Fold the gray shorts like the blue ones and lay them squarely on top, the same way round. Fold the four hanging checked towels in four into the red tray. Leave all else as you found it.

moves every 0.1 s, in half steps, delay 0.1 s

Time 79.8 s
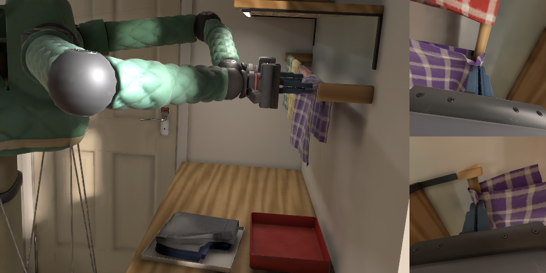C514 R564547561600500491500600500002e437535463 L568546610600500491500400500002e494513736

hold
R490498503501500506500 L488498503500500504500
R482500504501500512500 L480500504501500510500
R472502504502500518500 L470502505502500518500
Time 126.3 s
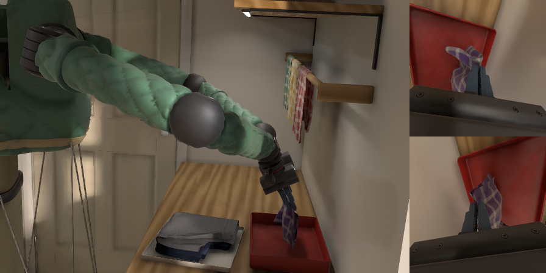C514 R569648606547588496412547508004e487557503 L573649645547588496588453492002e483575755

hold
hold
R498496504 L496496504
R497496506 L497496506
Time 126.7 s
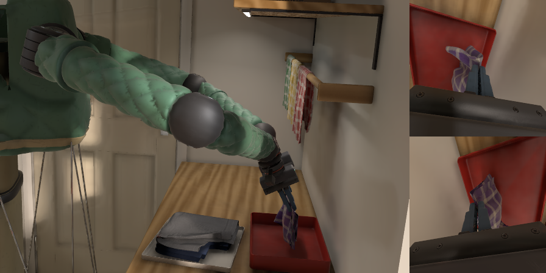C514 R569648606547588496412547508004e487557502 L573649645547588496588453492002e483575755

hold
hold
hold
hold
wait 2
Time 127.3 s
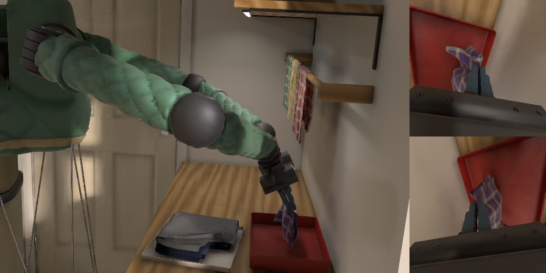C514 R569648606547588496412547508004e487557503 L572649646547588496588453492002e483575756

R512498501500500498500 L512500501500502496500
R528500500499500494500 L528502500499502494500
R544502498499500490500 L544504496499500490500e511506465
R556506497499500488500 L556504493499500488500e512506459
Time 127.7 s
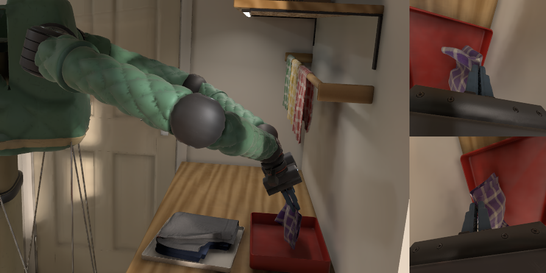C514 R573649606549587495413549508004e488558504 L577649646549587495587451492002e483576755

R558508495499500486500 L558506495499500486500e510512459
R554510495498500482500 L554510497499500484500e507518461
R542510498499500484500 L540512497499500484500e505520463
R526512500497500486500 L526512500499500486500
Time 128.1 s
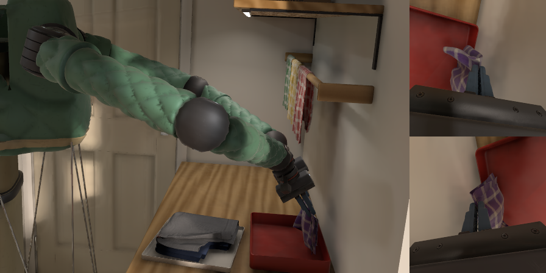C514 R585652605558581495419558508004e490560507 L589652644558582495581442492002e485577749

R516516499499500490500 L516516501499500490500
R510522501499500494500 L510522501499500492500
R508522499499500494500 L506522499
R502522502 L502522500500500496500
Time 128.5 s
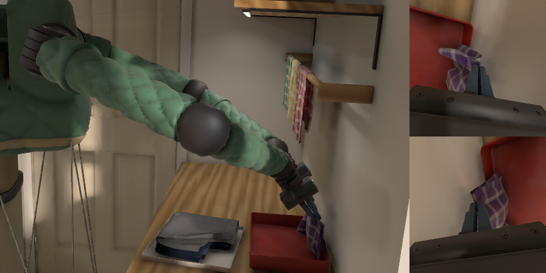C514 R589656605562578494423563507004e491563509 L593657644563578494577437493002e484580746

R490518503500500500500 L492518501
R478514504500500502500 L478516504500500502500
R468512505500500504500 L466514505501500506500
R460512505501500506500e503506506 L458514504501500506500
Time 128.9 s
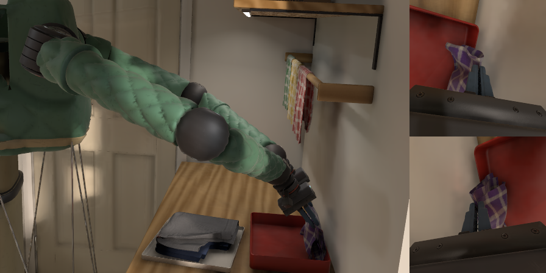C514 R587661604562578494422563508004e490566510 L591661644563578494577437493002e483583746

R456516506501500506500e503506506 L456516506501500506500
R456518504501500506500 L458518506501500506500
R460522503501500508500 L462520505501500506500
R462526503501500508500 L460526503501500508500e497512494
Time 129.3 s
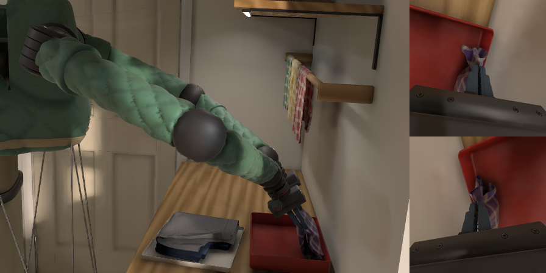C514 R579665606559581495420559508004e489567508 L583665645559580495580441492002e481585749

R460530503499500510500 L460530505501500510500
R458530504499500510500 L460530505499500510500
R460528505501500510500 L460528503499500510500
R460530505501500510500 L458530506501500510500
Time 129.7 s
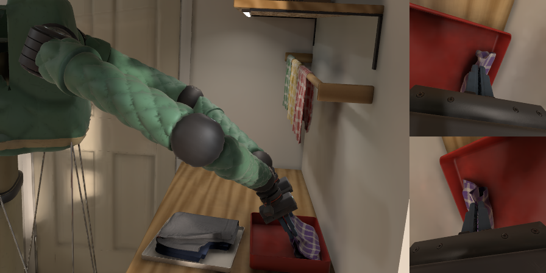C514 R571672606553585495416553508004e488569508 L575672646554584495584446492002e480587751

R462528505501500508500 L460530505501500510500
R462528505501500508500e503512510 L462530505501500510500
R462528505501500510500e505512514 L462528505501500510500
R464528505501500510500e503514512 L462528503501500508500
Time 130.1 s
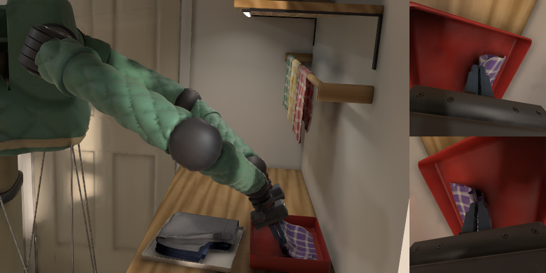C514 R563678607548588495413548508004e487572508 L567679646547588495588452492002e478591752

R464526503501500510500e503514510 L464524503501500508500
R468518503501500508500 L470518503501500508500
R474512502501500506500 L476510504501500508500
R480508504500500504500 L480506504
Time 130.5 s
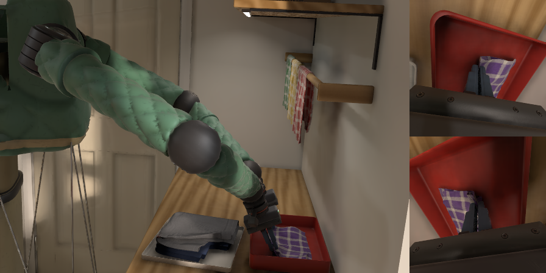C514 R557684607542591496410542508004e487574508 L561684647542591496590458492002e476593753

R484504503 L486502503500500502500
R490500503500500502500 L490502503
hold
L496498500
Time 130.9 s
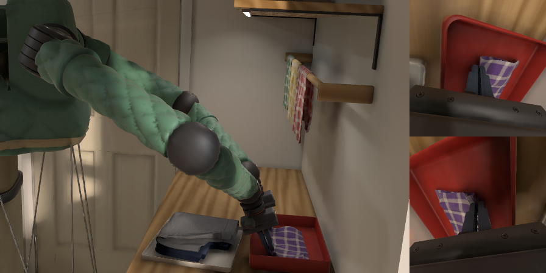C514 R555685608540591496409540509004e486574508 L558685647541591496591459492002e475594754

hold
hold
R498494502500500500515 L498494502500500500517
R498492502500500500517 L498492502500500500519
R496484500 L496484502
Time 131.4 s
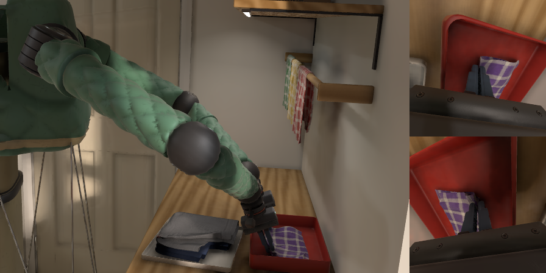C514 R555685608540592496409540509016e487574508 L558685647541591496591459492012e475594754

R490478501 L492478501
R484466501 L484466501e506484501
R480458504500500500503 L480458504500500500503
R480456504 L482456506
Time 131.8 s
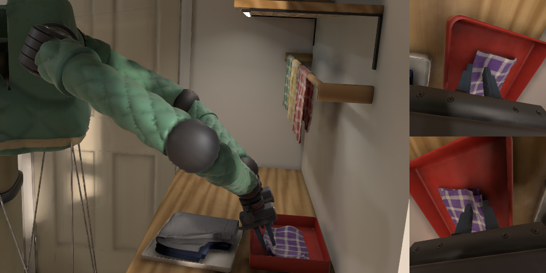C514 R553680608540592496409540509024e486573507 L557680647541591496591459492025e476592755

R482460504498500500505 L482462504500500500505
R482450504 L482450504
R482436502500500500505e501474490 L481434508500500500505
R480426502e501466488 L483424512
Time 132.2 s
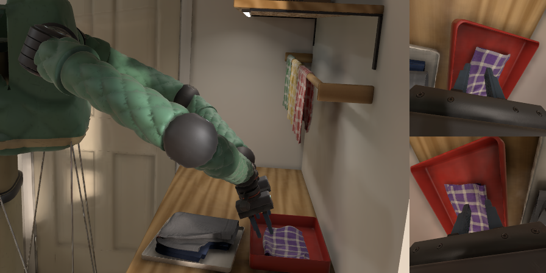C514 R549670608540592496409540508034e485569504 L553670648541591496591459492035e476588759

R484422503500500498505 L483424516500500500505
R490422505500500496500 L492422519500500498500
R497422508499500494503 L498424524500500496503e504462524
R499426514499500494500 L503426532499500494500
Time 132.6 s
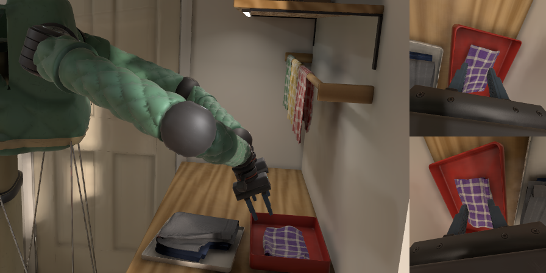C514 R547654609542591496410542509042e483562500 L551654651542591496590458492043e476580766

R501438516497500494500 L503438538499500492500
R501450516497500494500 L503450534499500494500
R499464514499500494500 L500464526500500496500
R499480506e509494509 L499480512
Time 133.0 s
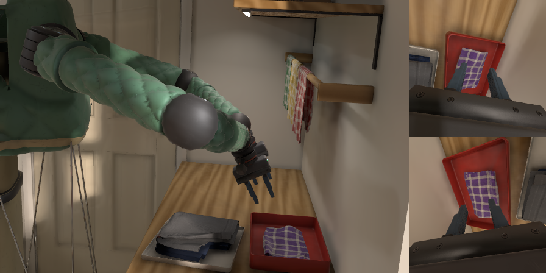C514 R547642612546589495412546508042e484558499 L552643658546589496588454492042e475573774

R498492502 L498492504500500498500
hold
hold
R500512500500500504500 L502512496500500504500
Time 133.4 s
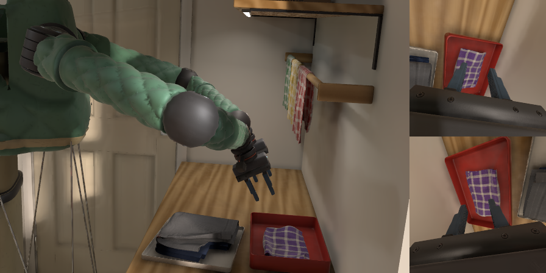C514 R548641612547588496412547508042e485556499 L552641659547588496588453492042e474572775

R502528498501500510500 L505528492501500510500
R507548493502500518500 L511548485502500518500
R509560491502500524497 L516560479502500524497
R511568489502500528500e516518527 L516570477502500528500e526526431
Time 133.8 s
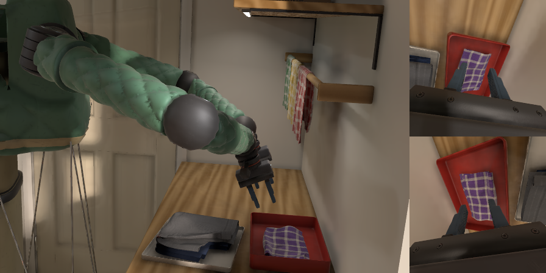C514 R549649611538592496408538509042e485558500 L554649657538592496592462491042e476574771

R509570489502500528500e519520529 L514570479502500528500
R505568492503500530500e519524530 L513568483503500530500
R501564494503500530497e519530534 L509564485503500530497
R504558496502500526500e519530536 L505558490502500524500
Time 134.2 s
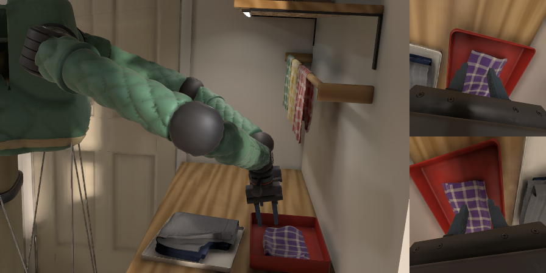C514 R551664609517598498402517509036e487562504 L558665652517598499598483491036e480580758

R504558498502500520500e517532535 L503558494502500520500
R504554500501500514500e515536535 L504554496501500514500
R504552498501500510500e515532535 L504552496501500510500
R502546498501500508500 L504544498501500506500
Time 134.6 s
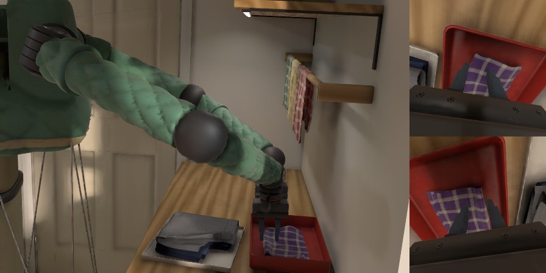C514 R553677608503600500401503510036e490568509 L560678650503600500599497491036e482585747

R500536500501500506500 L500538498501500506500
R498528500 L498528500
R498522500 L498522502
R496518502 L496516502
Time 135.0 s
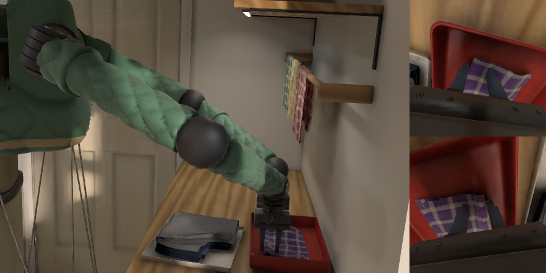C514 R553685607500600500400500509036e491572513 L560686650500600500600500491036e481590742

R498512502 L496512500
R498506502 L498506500
L498506502
hold
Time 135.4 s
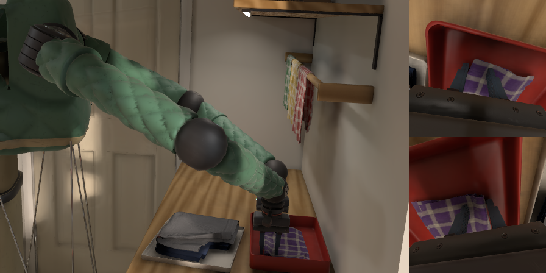C514 R553687607500600500400500510036e491573514 L560688650500600500600500491037e481591741

hold
R500506500500500502495 L498506502500500502494
R500506500500500502489 L500506500500500502490
R500506500
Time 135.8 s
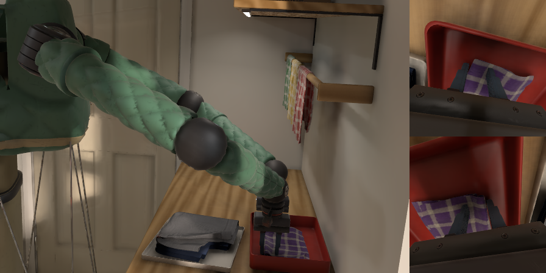C514 R554687607500600500400500510033e491573514 L560688650500600500600500491036e481591741

R500504500500498502495 L500506502500500500490
L498504502500500500493
R498504500500500500494 L498504502500500502490
R500504500 L498504502
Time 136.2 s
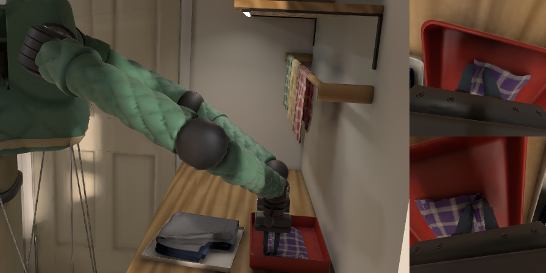C514 R554687607500600500400500509016e491573514 L561688650501600500600499490015e481591740

R500504500500500500492 L500504502500500502492
R502504500500500502492 L502504502500500500492
R504504500 L502504502
R502504500500500500500
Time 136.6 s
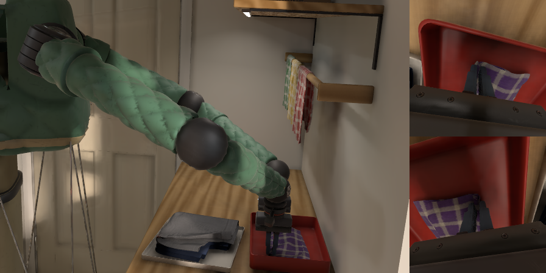C514 R555687607500600500400500509009e491573515 L562688649500600500600500490006e481591740

hold
L498504502
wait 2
R500498498 L498498502
R502490498 L498490502
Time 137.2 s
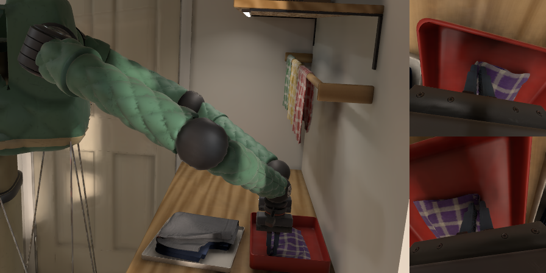C514 R555687607500600500400500509009e492573515 L562688649500600500600500490006e481591739

R504478500 L500478502
R502466500500500500495 L500466502500498500495
R500456502 L498456502e509482493
R498454502 L496454500500500500500e511478493
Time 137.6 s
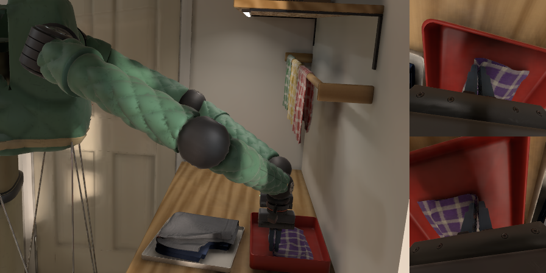C514 R557683607500600500400500509006e491572514 L563683649500600500600500491004e482590741

R500454502 L496454502e511482491
R498456500 L494458501
R496458502e506482501 L494458503
R494458501 L494456503
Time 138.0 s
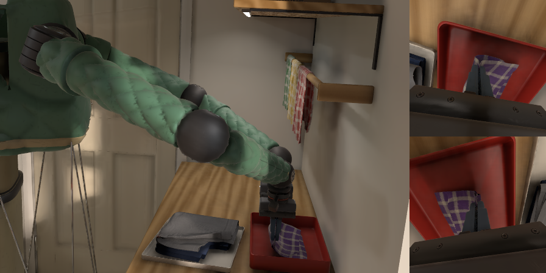C514 R557674607500600500400500509002e491568511 L562674649500600500600500491002e483585743

R494456503 L490456503
R490456503 L486458501
R488458503 L484460501
R486460501 L482460504
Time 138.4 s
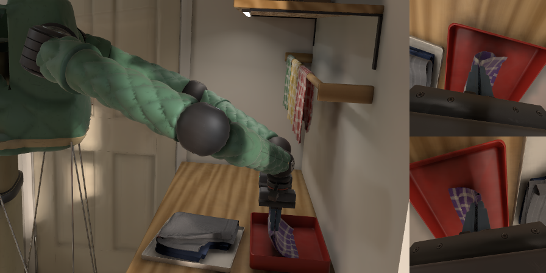C514 R555666607500600500400500509002e491563509 L561666649500600500600500491002e484581747

R486464501 L480462504
R484468503 L480466504
R484474503 L484474501
R488482503 L488482501
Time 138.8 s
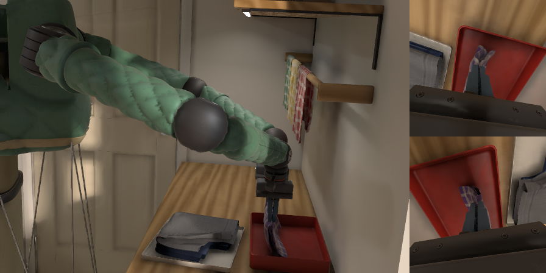C514 R553659607500600500400500509002e490560506 L557659650500600500600500491002e483578751

R492490501 L492490503
R496494500
hold
R498496502
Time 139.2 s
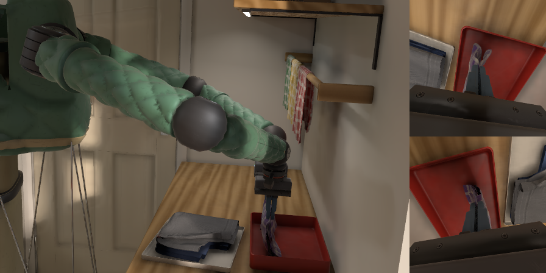C514 R552657607500600500400500509002e489560505 L556657650500600500600500491002e483578752

hold
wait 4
R498490502500500496500 L498490500500500496500
R500482502499500492500 L498482500499500492500
R502472500499500488500 L502472502499500488500e504486502
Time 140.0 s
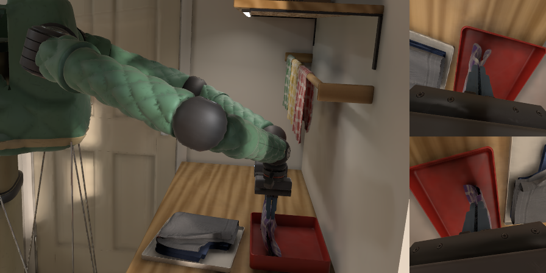C514 R552657607500600500400500509002e489560505 L556657650501600500600499491002e483577752

R504468502499500484500e504488502 L504468502499500484500
R508472501498500478500 L508470499498500478500
R514480501498500474500 L514482499498500474500
R528488498498500472500 L528488500498500472500
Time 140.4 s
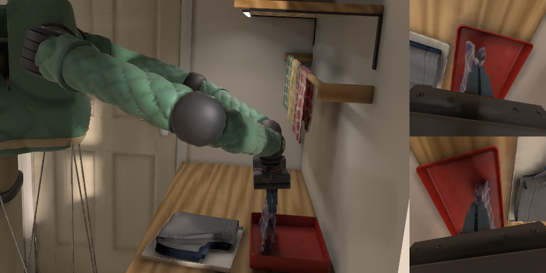C514 R554651607512599499401512509002e488556503 L557652650512599499599488491002e483574756

R542490498497500468500 L542490498497500468500
R554492495495500466500 L556492497497500466500
R560494495495500466500 L560494497497502466500
R560492495497500468500e512510517 L560492495495500468500
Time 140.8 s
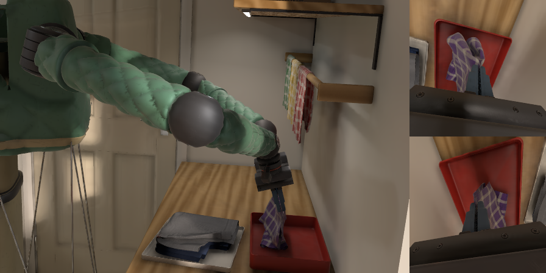C514 R562650607533594497406533509002e487557502 L566650649533594497594467491002e483574757

R560492497497500468500e512510517 L560492495495500468500
R560494497497500470500e514512521 L560494495497500470500
R560500497498500474500 L560498497498500474500
R558502497498500476500 L558502497498500476500
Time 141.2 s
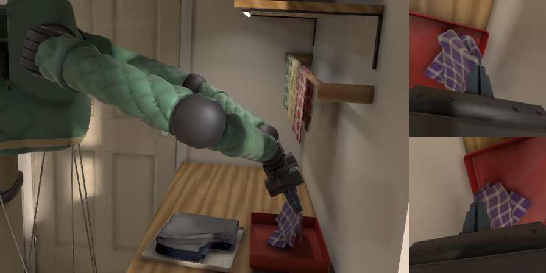C514 R575649605553585495416553508002e488558504 L580650648553585495584447492002e483575755

R550504496498500478500 L550506498498500478500e507518465
R534508497498500482500 L534510497498500482500
R516514499499500488500 L516512499499500488500
R506518501 L506518501
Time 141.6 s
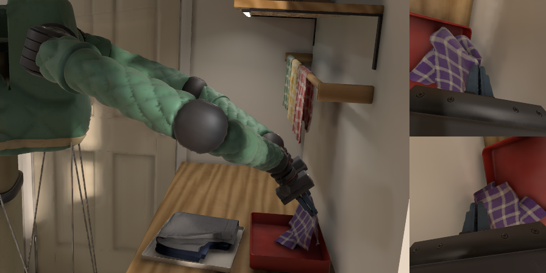C514 R586651604565576494424565507002e489562507 L591652647565576494576435493002e483578751

R502522502 L500524502
R496524502500500502500 L496526502
R488524503500500504500 L490524501500500502500
R480522504501500506500 L480522502501500506500
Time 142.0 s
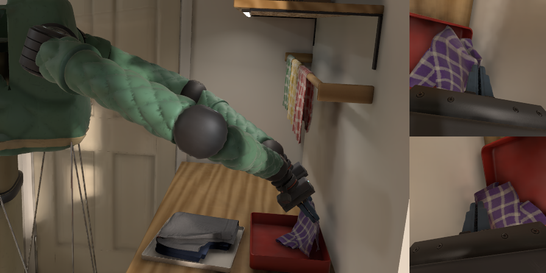C514 R587656604566575494426567507002e490565508 L592657647566574494574433493002e483582750

R470520503501500506500 L470522503501500508500
R462520503501500506500 L462522505501500508500
R460522503501500506500e505510512 L460522505501500506500
R460526505499500508500 L460524505501500508500
